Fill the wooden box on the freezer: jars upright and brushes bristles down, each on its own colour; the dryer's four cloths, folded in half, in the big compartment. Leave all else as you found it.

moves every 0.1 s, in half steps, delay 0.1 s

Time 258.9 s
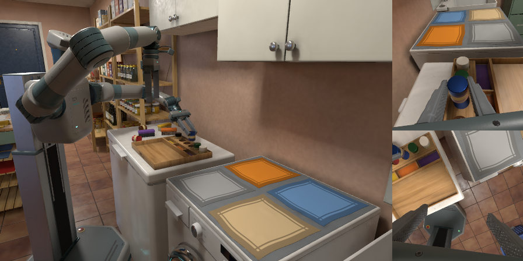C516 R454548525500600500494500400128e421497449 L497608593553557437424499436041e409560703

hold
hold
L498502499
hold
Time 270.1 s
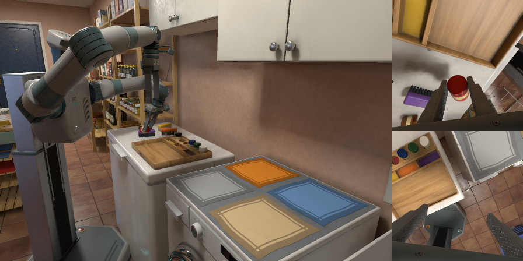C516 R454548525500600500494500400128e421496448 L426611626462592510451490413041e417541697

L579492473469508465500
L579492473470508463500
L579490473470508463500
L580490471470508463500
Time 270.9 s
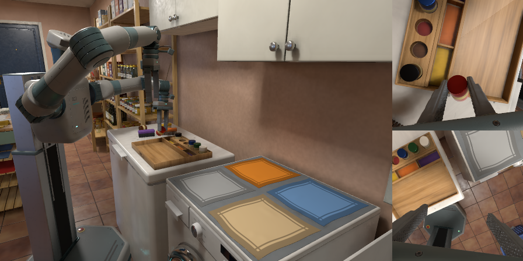C516 R454548525500600500494500400128e421497449 L452609618499598479438483423041e407544705

L579486473474508461500e475516517
L579484473474508461500e477512515
L579484473474508461500
L579482473475506460500
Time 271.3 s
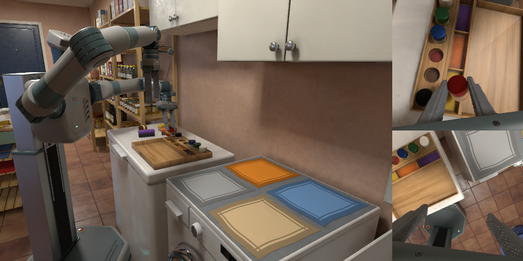C516 R454548525500600500494500400128e421497449 L465608614518592464432486429041e403546707

L578482475475506460500
L578482475476506458500
L575484475476506458500
L569498476477504461500
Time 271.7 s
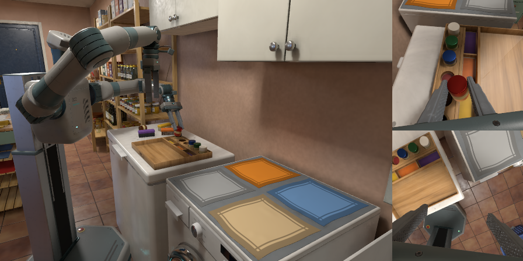C516 R454548525500600500494500400128e421497449 L478605610535580451426492433041e400550709

L560514479480504466500
L541534485486502478500
L519544491492502487500
L506542495
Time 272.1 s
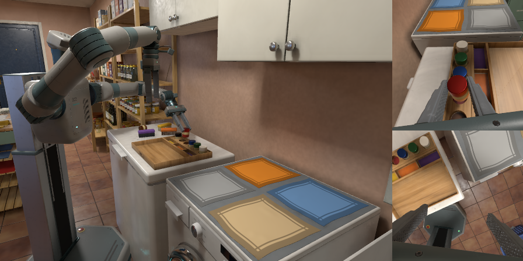C516 R454548525500600500494500400128e421497449 L488607607548566442424499435041e400555709

L500532497
L497518498
hold
hold
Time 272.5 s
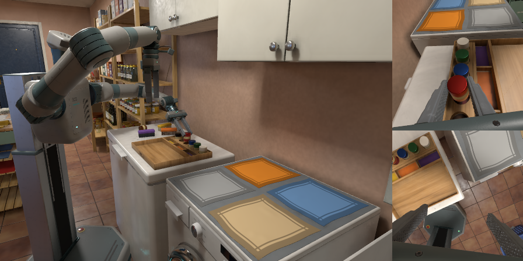C516 R454548525500600500494500400128e421497449 L489613607549564441423500436041e400558709

hold
hold
L497500498
L498504496
L496510495
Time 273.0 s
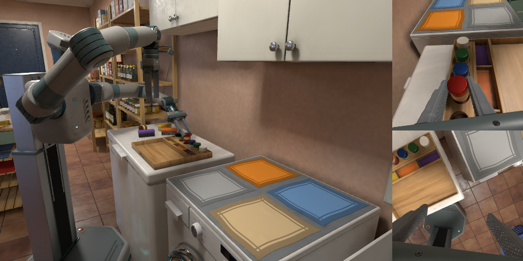C516 R454548525500600500494500400128e421497449 L489614607549564441423500436041e400558709

L496516495501500498500
L496520495
L498522496e510502493
L497522498e510500493
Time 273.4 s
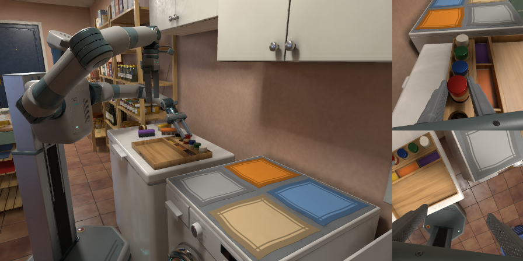C516 R454548525500600500494500400128e421497449 L489616606549564441423500436041e400559709

L498522499e510502493
L500518497e505510496
L498512499
hold
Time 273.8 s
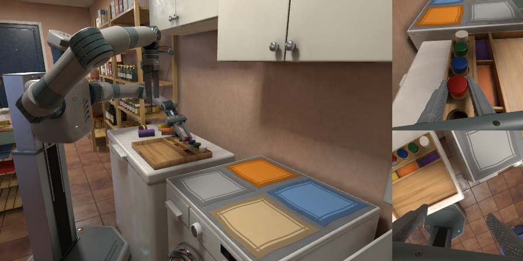C516 R454548525500600500494500400128e421497449 L489620606549564441423500436041e401560709

hold
hold
hold
L498500499502500501512
hold
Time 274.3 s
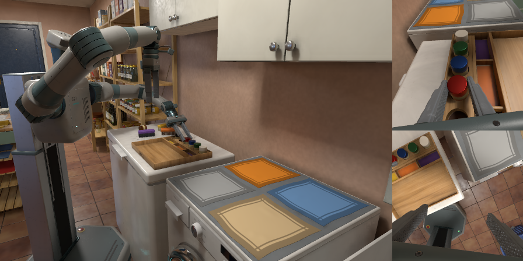C516 R454548525500600500494500400128e421496448 L489621606550564441423500436041e401560709

hold
hold
hold
hold
L496488499
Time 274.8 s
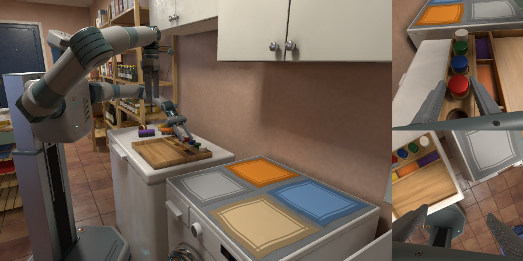C516 R454548525500600500494500400128e421496449 L489621606549565442423500436053e401560708

L494476501500500500506
L492454504
L490434507500500500509
L489418509
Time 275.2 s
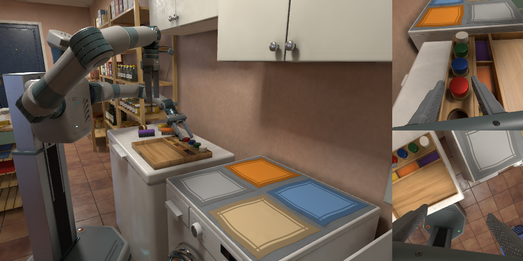C516 R454548525500600500494500400128e421496448 L489617607549565442424500436064e400559709

L487412511500500500504
L487412511
L489414509e486468509
L488430506
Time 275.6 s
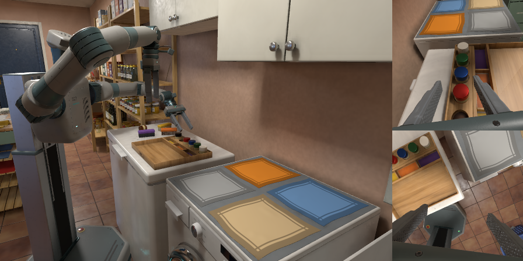C516 R454548525500600500494500400128e421496448 L487603609549565442424500435068e397555711

L491446506
L493468503
L496484499498500499503
hold
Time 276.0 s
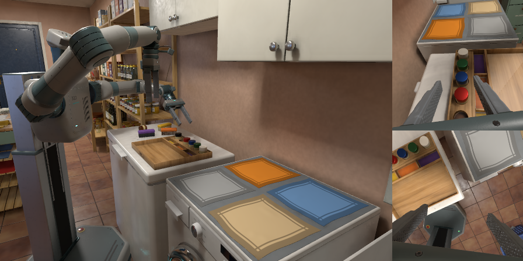C516 R454548525500600500494500400128e421496448 L486595610549565442424500436069e395551712

hold
hold
L498498499
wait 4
B501495507
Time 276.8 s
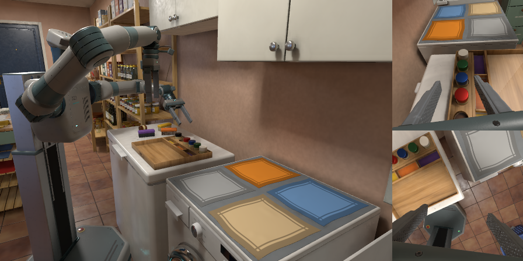C516 R454548525500600500494500400128e421496448 L486595610550564441424500436071e395551712

B503486519
B506475534
B508467546
B510460556
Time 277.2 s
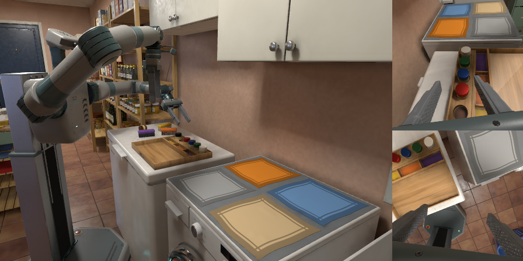C516 R457548528500600500501500400128e428496448 L483595614554564445428500430071e387551710

B512454564
B513450570
B514448573
B514448574
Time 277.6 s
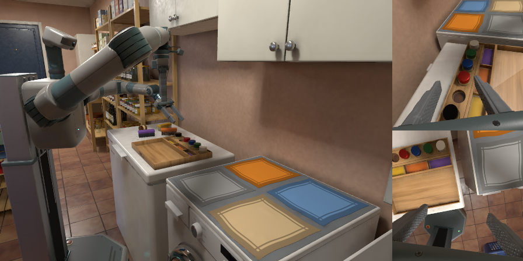C516 R465548533500600500521500402128e451496449 L473595623564564457444500417071e362551699

B514449572
B513453567
B511458559
B509466549
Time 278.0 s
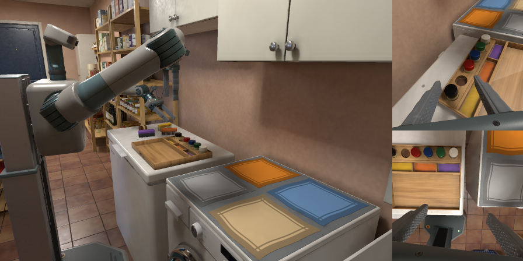C516 R473548541500600500541500409128e477496457 L462595630571564471462500407071e336551681

B506474537
B504483524
B502492511
hold
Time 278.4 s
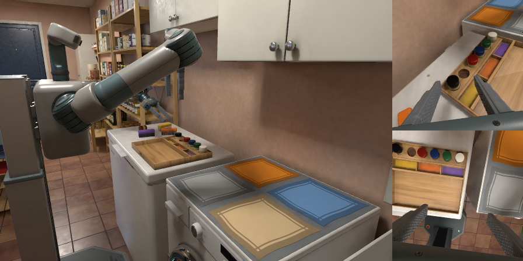C516 R476548545500600500550500413128e490496463 L456595633574564478472500404071e323551669

hold
hold
hold
hold
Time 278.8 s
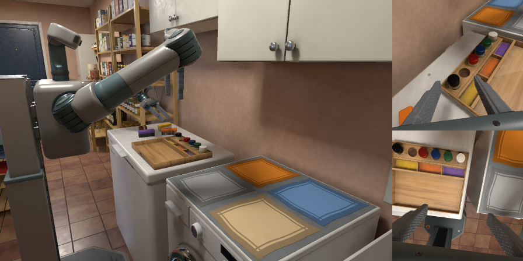C516 R475548546500600500550500413128e491496463 L455595634574564478472500404071e323551669

L497498500506502499500
L490498507510506500500
L480500518521510498500
L471502526531516498500
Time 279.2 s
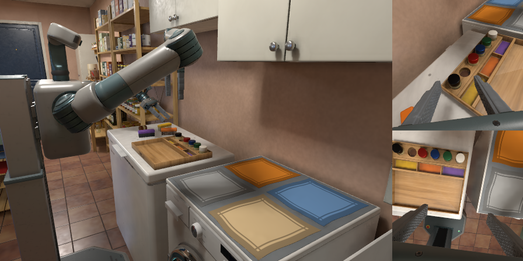C516 R476548545500600500550500413128e491496463 L455595634574564479470503405071e323551668

L465502531538518498500
L461502536543522499500
L461502536543522499500
L463502537543522499500
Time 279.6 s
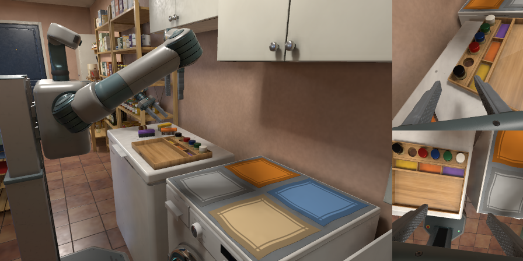C516 R476548545500600500550500413128e491496463 L450596640573567485461523411071e318551668

L463504537542522500500
L461502536543522502500
L460502538542524503500
L461502536542524503500
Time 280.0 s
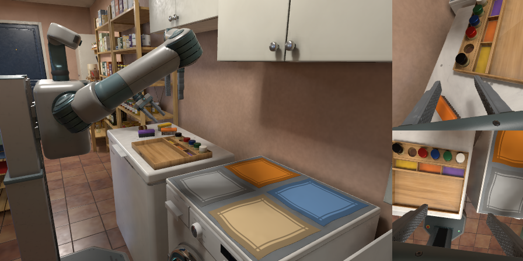C516 R476548545500600500550500413128e491496463 L444597646571570492450542424071e313550667

L460502538542524503500
L461504536542524503500
L462502539541524505500
L463502537543524506500
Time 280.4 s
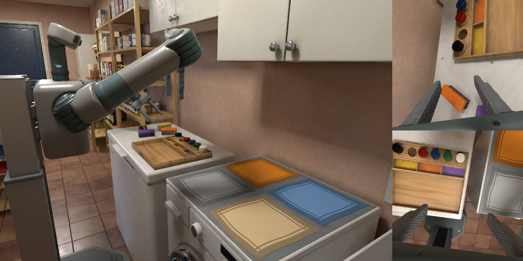C516 R476548545500600500550500413128e491496463 L438598653569572499440557443071e307550665

L461502536541524508500
L461502536541524508500
L460502538541524508500
L460502538541524508500
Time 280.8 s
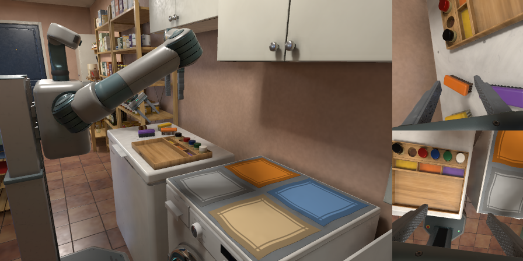C516 R476548545500600500550500413128e491496463 L432598659567574507432565466071e302550663

L460502538540524509500
L461502536540524509500
L461502536539526511500
L461500536539526511500
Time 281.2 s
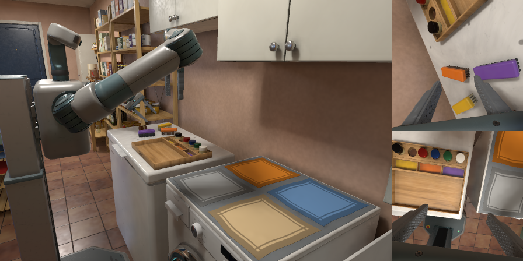C516 R476548545500600500550500413128e491496463 L425599665565575515426566491071e297550662

L462500539541526512500
L462500539541524512500
L461502536539524514500
L460500538539524514500
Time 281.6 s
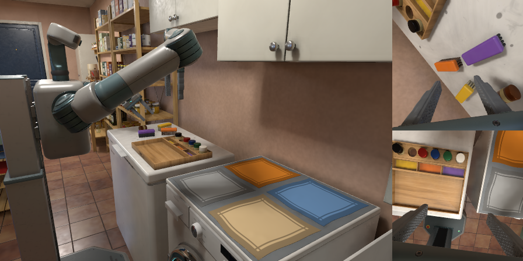C516 R476548545500600500550500413128e491496463 L419600672563575522422561516071e293549659

L460500538538524515500
L460500538538524515500
L461502536537524517500
L461502536537524517500
